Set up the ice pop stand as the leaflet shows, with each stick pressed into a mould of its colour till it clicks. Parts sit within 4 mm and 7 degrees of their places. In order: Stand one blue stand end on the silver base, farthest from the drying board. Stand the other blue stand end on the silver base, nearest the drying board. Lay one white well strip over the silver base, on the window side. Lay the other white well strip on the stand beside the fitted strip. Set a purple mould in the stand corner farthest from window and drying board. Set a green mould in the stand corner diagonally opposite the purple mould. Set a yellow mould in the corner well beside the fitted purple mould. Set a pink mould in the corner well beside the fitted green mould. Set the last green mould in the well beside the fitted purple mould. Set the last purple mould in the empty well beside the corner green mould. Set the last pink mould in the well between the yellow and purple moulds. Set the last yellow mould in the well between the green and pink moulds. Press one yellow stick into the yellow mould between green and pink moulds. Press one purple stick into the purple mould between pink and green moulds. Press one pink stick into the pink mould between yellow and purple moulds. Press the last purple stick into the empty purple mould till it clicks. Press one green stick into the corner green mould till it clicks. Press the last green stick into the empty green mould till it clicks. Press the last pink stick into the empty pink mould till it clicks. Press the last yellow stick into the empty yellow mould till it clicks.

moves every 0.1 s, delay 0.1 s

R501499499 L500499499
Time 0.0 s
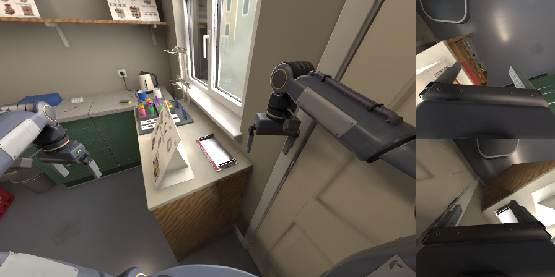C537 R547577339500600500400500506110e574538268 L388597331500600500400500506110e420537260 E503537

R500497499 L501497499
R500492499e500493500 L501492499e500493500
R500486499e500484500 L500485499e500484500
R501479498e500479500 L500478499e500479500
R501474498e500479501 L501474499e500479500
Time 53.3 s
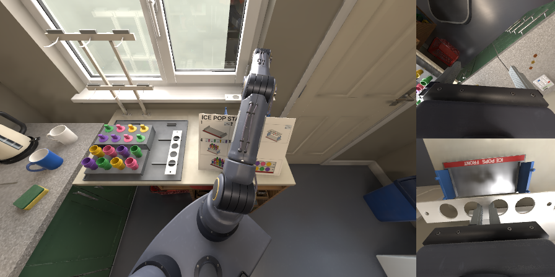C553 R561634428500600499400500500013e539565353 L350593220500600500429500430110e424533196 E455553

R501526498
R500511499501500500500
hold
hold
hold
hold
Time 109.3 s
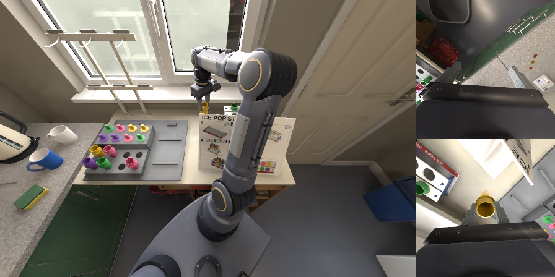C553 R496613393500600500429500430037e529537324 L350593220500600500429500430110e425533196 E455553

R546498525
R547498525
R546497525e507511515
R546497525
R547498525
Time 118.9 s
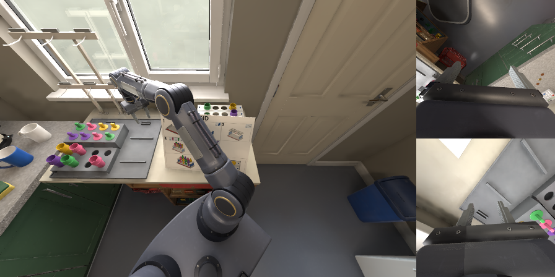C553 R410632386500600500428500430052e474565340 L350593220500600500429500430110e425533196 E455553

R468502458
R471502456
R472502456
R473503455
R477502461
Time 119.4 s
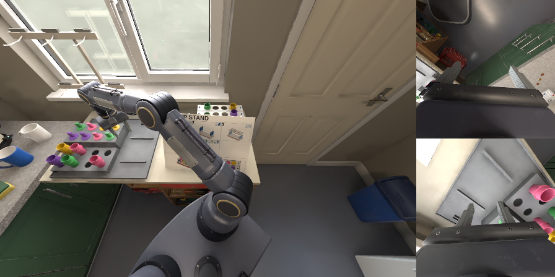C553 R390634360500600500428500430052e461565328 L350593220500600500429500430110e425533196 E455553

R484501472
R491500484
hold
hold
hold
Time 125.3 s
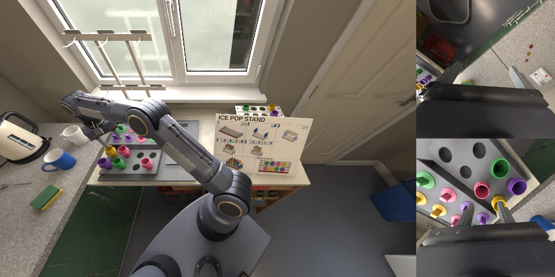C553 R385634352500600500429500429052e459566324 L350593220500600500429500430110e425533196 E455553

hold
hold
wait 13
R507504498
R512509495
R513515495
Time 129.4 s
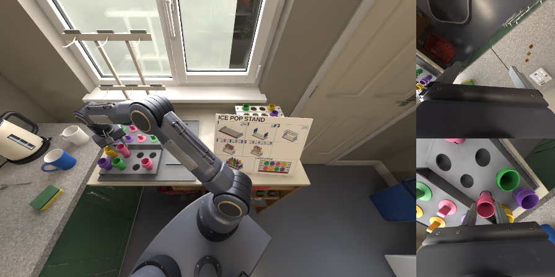C553 R390640350500600500429500430037e462562324 L350593220500600500429500430110e425533196 E455553

R508449502
R515452505
R529463510
R541478515
R548489518
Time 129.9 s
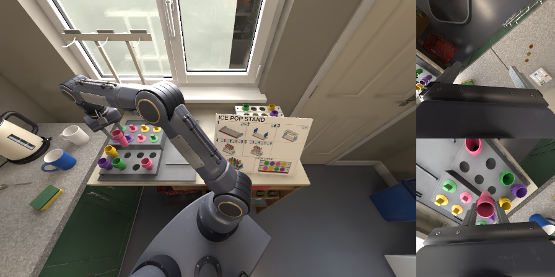C553 R399620353500600500429500429037e470554323 L350593220500600500429500430110e425533196 E455553

R549496518
R550500518500500500500
R552500519
R550500518
R549500518
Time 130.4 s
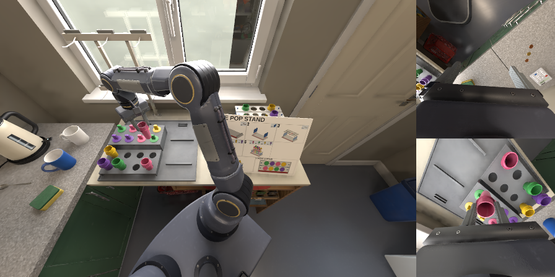C553 R426618363500600500429500429037e491542326 L350593220500600500429500430110e425533196 E455553

R549500518
R550500518
R550500518
R550499518
R550499518
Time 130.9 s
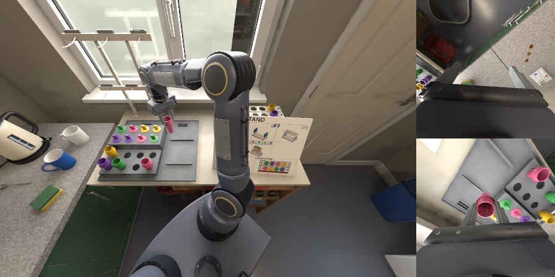C553 R456619374500600500429500429037e513537325 L350593220500600500429500430110e425533196 E455553

R550500518
R550500519
R550500519
R549500517
R551500518500500500500
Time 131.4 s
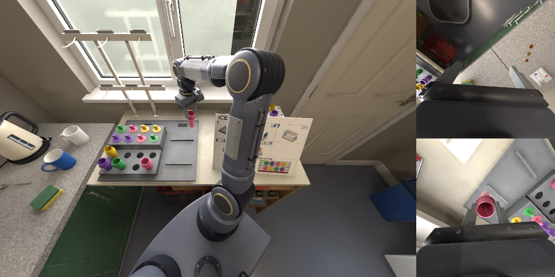C553 R480619383500600500429500429037e522536323 L350593221500600500429500430110e425533196 E455553

R550500518
R549500518
R550500518
R549500518
R550500518
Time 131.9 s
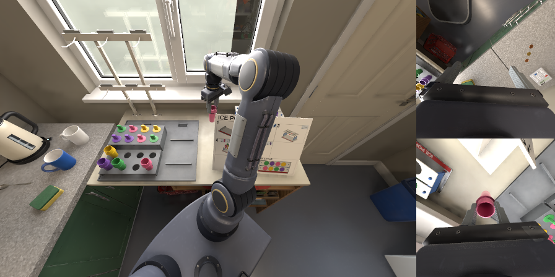C553 R507619393499600500429499429037e528536322 L350593221500600500429500430110e425533196 E455553

R550500518
R550500518
R550500518
R549500518
R549501518
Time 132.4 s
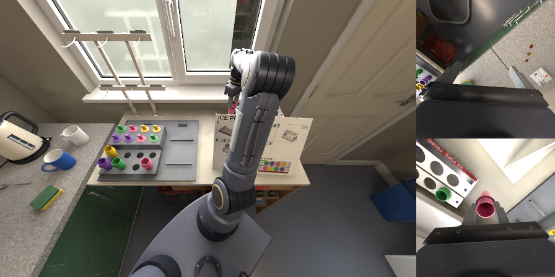C553 R536619404499600500429499429037e531540329 L350593221500600500429500430110e424533196 E455553

R550501518
R546500516
R536500512
R524500508
R513500504
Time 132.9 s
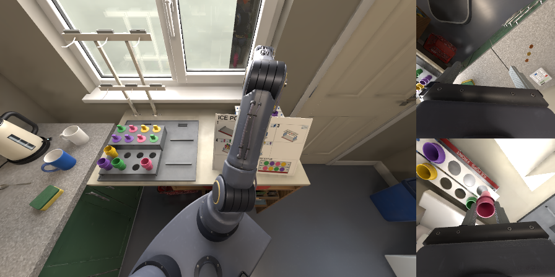C553 R558620412499600500429499429037e534548339 L350593221500600500429500430110e424533196 E455553

hold
hold
hold
R499508499
R499518499
R500525499
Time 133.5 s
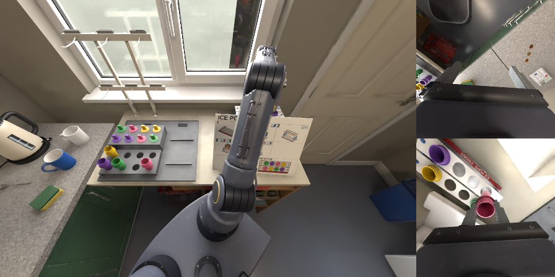C553 R559621412500600500429500429037e535548340 L350593221500600500429500430110e424533196 E455553

R500528499
R500529499
R500529500
R499526500
R499523499
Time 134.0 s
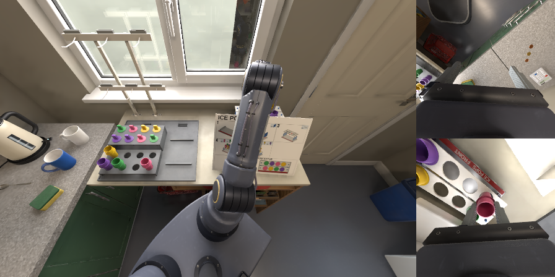C553 R559636412500600500429500429037e535551343 L350593221500600500429500430110e424533196 E455553

R500517499
R500512499
R500507499
hold
hold
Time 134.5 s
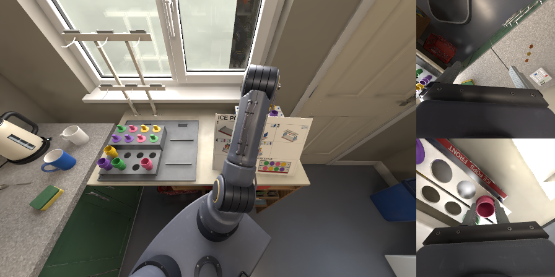C553 R559645412500600500429500429037e535554345 L350593221500600500429500430110e424533196 E455553

R500500500500500500515
hold
hold
hold
hold
hold
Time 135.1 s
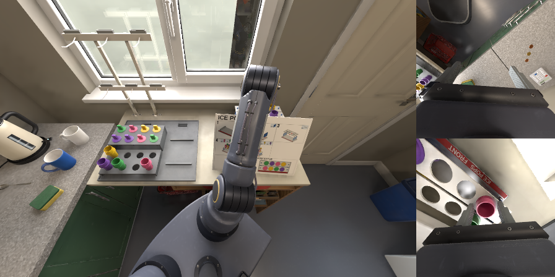C553 R559645412500600500429500429052e535554345 L350593221500600500429500430110e424533196 E455553

R500497499
R500488499
R498478499
R488470497
R476467494
R462478491
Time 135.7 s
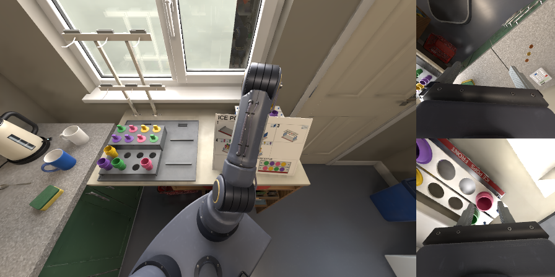C553 R555635412500600500429500429052e533549340 L350593221500600500429500430110e424533196 E455553

R451491489
R447499488
R446499487
R446499487
R447499487
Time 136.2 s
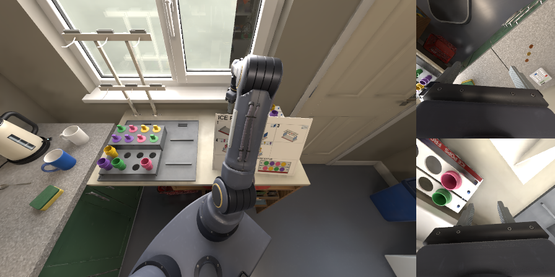C553 R528631406500600500429500429052e527542333 L350593221500600500429500430110e424533196 E455553

R446500487
R448500488
R447500487
R447500485
R450500484
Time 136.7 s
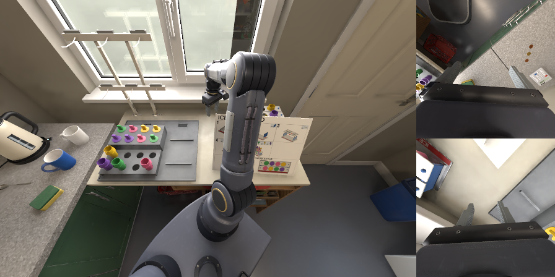C553 R502631400500600500429500429052e522540331 L350593221500600500429500430110e425533196 E455553

R450500482
R451500479
R452501478
R452501475
R454501473
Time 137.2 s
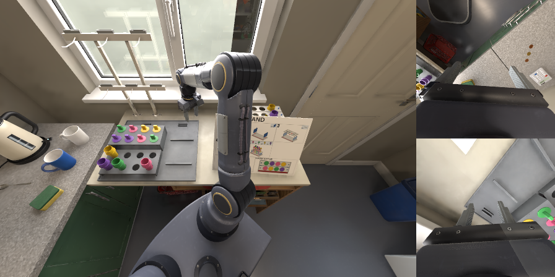C553 R474632390500600500429500429052e513540330 L350593221500600500429500430110e425533196 E455553

R455501472
R455501470
R457501469
R457501468
R458502469
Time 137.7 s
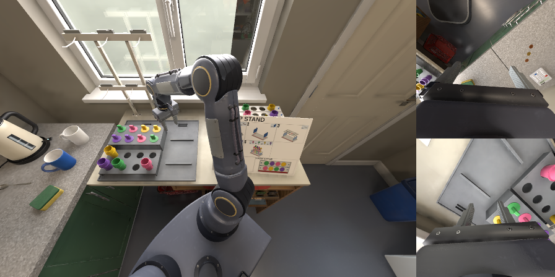C553 R446633372500600500429500429052e500540327 L350593221500600500429500430110e425533196 E455553

R458502468
R457501467
R458501469
R457501468
R458502469e468509487
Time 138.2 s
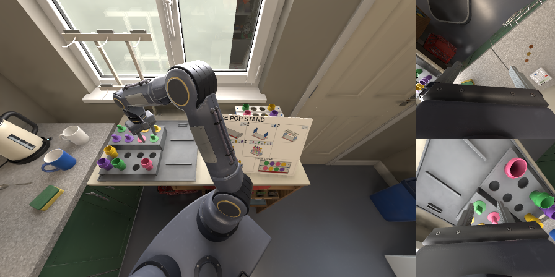C553 R422634355500600500429500429052e485544323 L350593220500600500429500430110e425533196 E455553

R457502468
R456501468
R458501468
R460501470
R470501477
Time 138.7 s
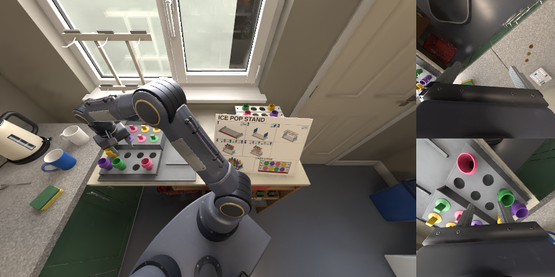C553 R400635339500600500429500429052e470550317 L350593220500600500429500430110e425533196 E455553

R481501485
R491500493
hold
hold
hold
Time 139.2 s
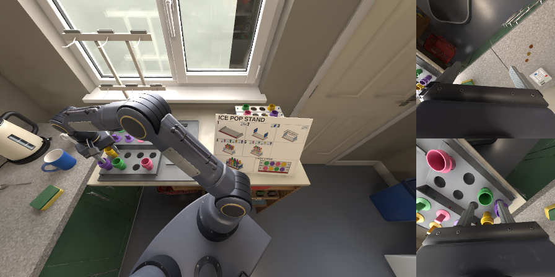C553 R390635332500600500429500429052e463554313 L350593220500600500429500430110e425533196 E455553

R501508500
R501517500
R502524500
R502526500
R502521500
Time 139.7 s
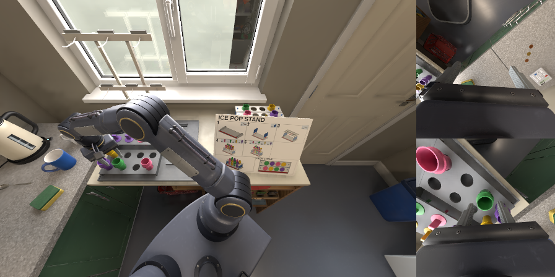C553 R390645332500600500429500429052e461557314 L350593220500600500429500430110e425533196 E455553

R502515500
hold
R502501500
R501499500500500500460
R501499500500500500460
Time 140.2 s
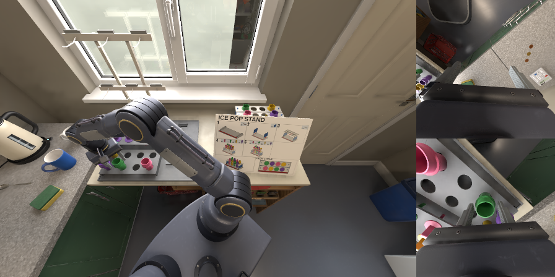C553 R390649332500600500429500429052e460558315 L350593220500600500429500430110e425533196 E455553

R501499500500500500460
R502499500500500501460
R502499500500500501490
R501499500500500500490
R501499500500500500490
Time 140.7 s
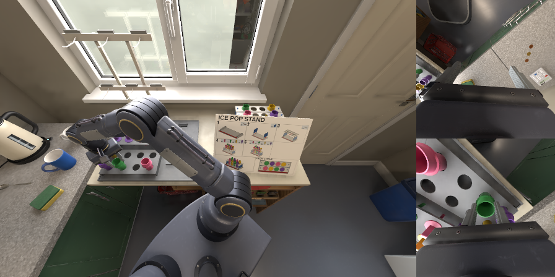C553 R390649332500600500429500429037e460558315 L350593220500600500429500430110e425533196 E455553

hold
hold
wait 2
R501489500
R502476501
R506463503
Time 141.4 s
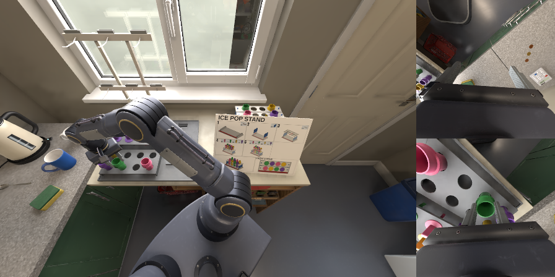C553 R390646332500600500429500429037e461557314 L350593220500600500429500430110e425533196 E455553

R511456507
R524464516
R537478525
R545486531
R546489532
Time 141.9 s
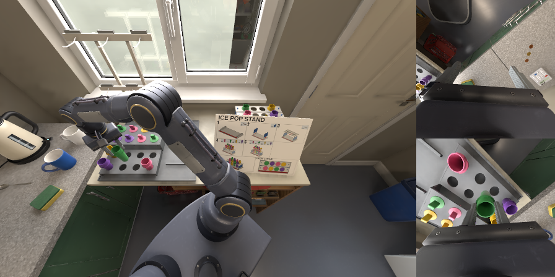C553 R400630339499600500429500429037e472548316 L350593220500600500429500430110e425533196 E455553

R544490531
R545489532
R544490531
R544490531
R544490530
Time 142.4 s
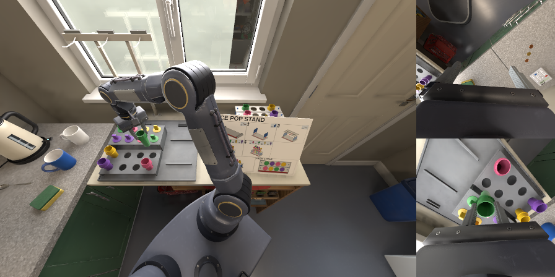C553 R424624357499600500429499429037e490541322 L350593220500600500429500430110e425533196 E455553

R545490531
R545490531
R544490531
R544490531
R545490530
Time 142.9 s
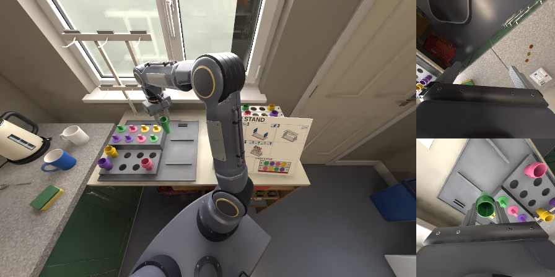C553 R450618375499600500429499429037e507538325 L350593220500600500429500430110e425533196 E455553

R546491528
R547491527
R550492526
R551494523
R551495520
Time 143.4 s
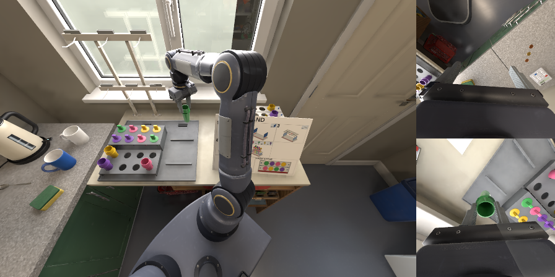C553 R476614390499600500429499429037e518537326 L350593220500600500429500430110e425533196 E455553

R552495518
R553496515
R553498513
R554499511
R555499509
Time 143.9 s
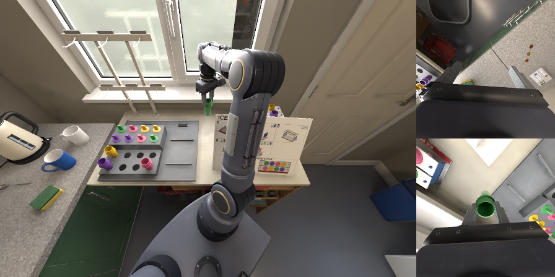C553 R504612399499600500429499429037e525537325 L350593221500600500429500430110e425533196 E455553

R555499509
R553500509
R554500509
R553500508
R555500508
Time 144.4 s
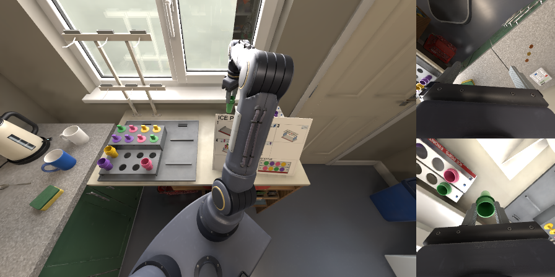C553 R533612404499600500429499429037e530539328 L350593221500600500429500430110e424533196 E455553

R555499508
R554500508
R555500509
R554500509
R553500508
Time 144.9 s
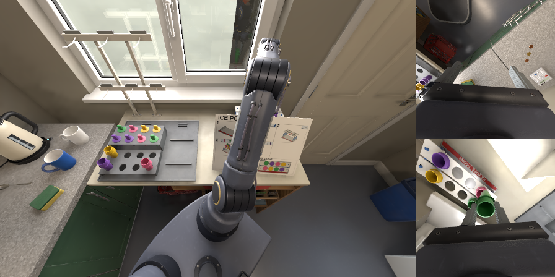C553 R561612408499600500429499429037e534545336 L350593221500600500429500430110e424533196 E455553

R551505508
R546511507
R530516504
R513518502
R503512500
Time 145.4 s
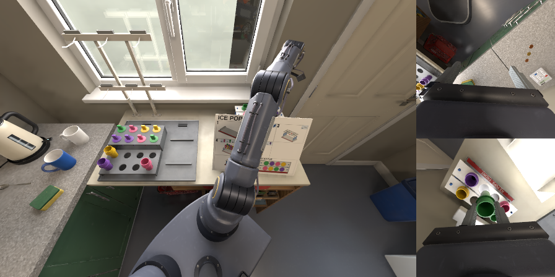C553 R585617412499600500429499429037e544558346 L350593221500600500429500430110e424533196 E455553

hold
hold
R499499500
R499501500
R499509500
R498518500
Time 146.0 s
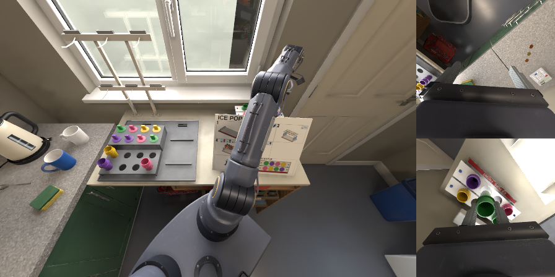C553 R586620412500600500429500429037e544559347 L350593221500600500429500430110e424533196 E455553

R498524500
R498527499500500499500
R499529499
R499529499
R499527499
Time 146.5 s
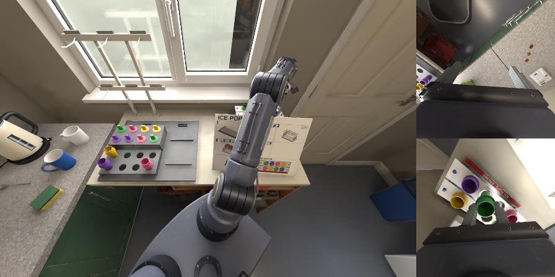C553 R586635412500600500429500429037e544561349 L350593221500600500429500430110e424533196 E455553

R499524500
R499518500
R498512500
R498506500
hold
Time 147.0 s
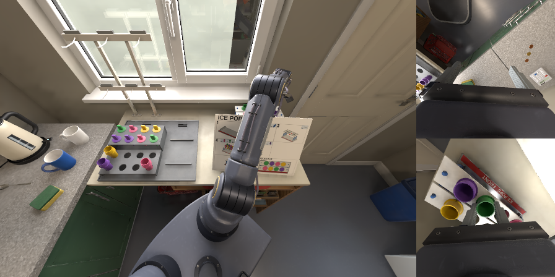C553 R586645413500600500429500429037e544563350 L350593221500600500429500430110e424533196 E455553

hold
R499500499500500500515
hold
hold
R499500500
hold
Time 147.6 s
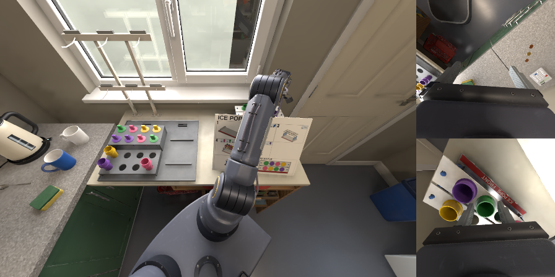C553 R586645412500600500429500429052e545563350 L350593221500600500429500430110e424533196 E455553

hold
R499494500
R499484500
R493473499
R482466497e486482490
R468471494
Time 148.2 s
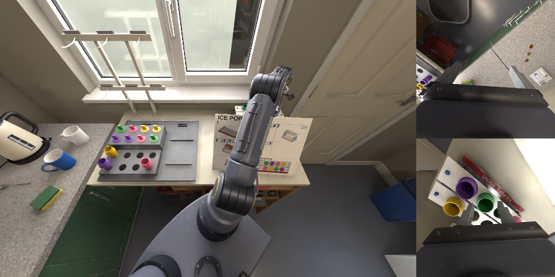C553 R584637412500600500429500429052e542559348 L350593221500600500429500430110e424533196 E455553

R455485492
R448495490
R447499490
R447499490
R446499490
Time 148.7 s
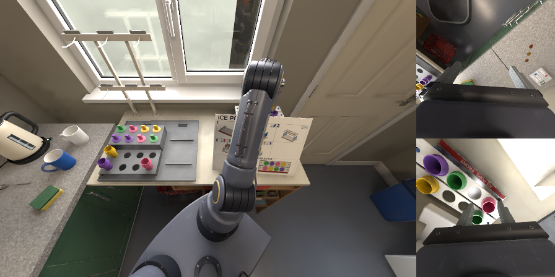C553 R558631408501600500429500429052e532546338 L350593221500600500429500430110e424533196 E455553

R446500490
R448500491
R448499491
R447499490
R448500490
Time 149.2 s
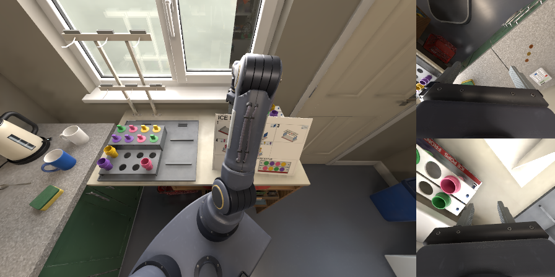C553 R529631403501600500429500429052e525541331 L350593221500600500429500430110e424533196 E455553

R449500491
R447500490
R447499490500501501500
R449499489
R448500486
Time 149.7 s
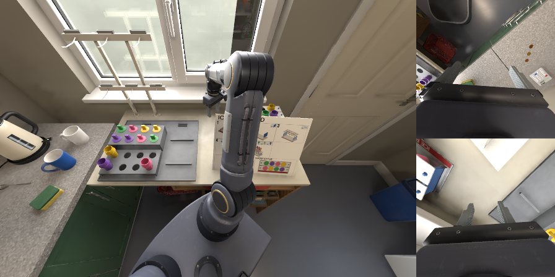C553 R503631399500600500429500430052e520539330 L350593221500600500429500430110e425533196 E455553

R449501484
R450501483
R450500480
R452500478
R454501476
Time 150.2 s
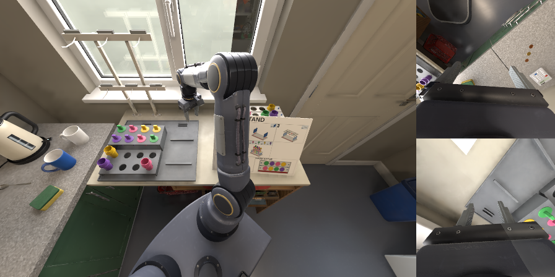C553 R474632390500600500429500430052e511539329 L350593221500600500429500430110e425533196 E455553

R454501474
R455501472
R457502471
R457502470e475502491
R456501470
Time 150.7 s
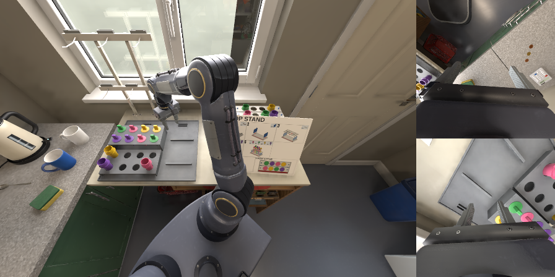C553 R449633376500600500429500430052e500540327 L350593221500600500429500430110e425533196 E455553

R458501471
R457502469
R458502470
R458501470
R456501469
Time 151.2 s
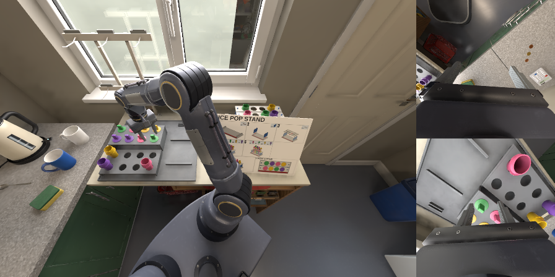C553 R425634359500600500428500430052e485543322 L350593220500600500429500430110e425533196 E455553

R457502470
R458502471
R459501470
R465501474
R474501481
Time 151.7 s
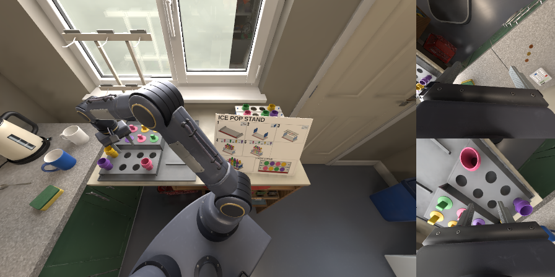C553 R401635343500600500428500430052e469550315 L350593220500600500429500430110e425533196 E455553

R486500490
hold
hold
R501499500
hold
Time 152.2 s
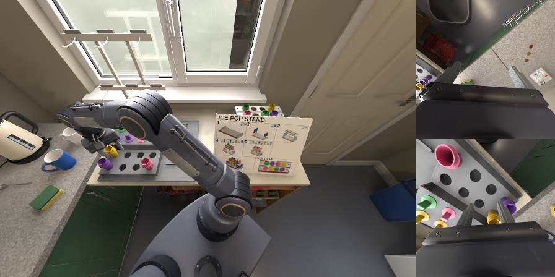C553 R393635337500600500429500430052e464554313 L350593220500600500429500430110e425533196 E455553

hold
B502504500
B509514501
R500500500 B517527502
B521535502
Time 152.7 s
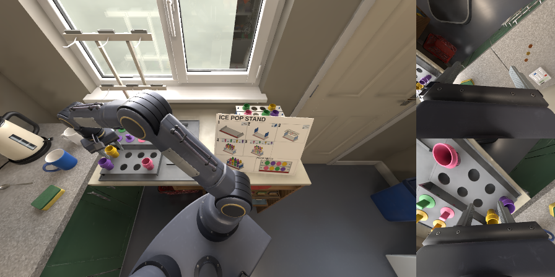C553 R392635337500600500429500430052e462554313 L350592220500600500429500430110e423533196 E455553

B521535502
B515524502
B507510501
hold
hold
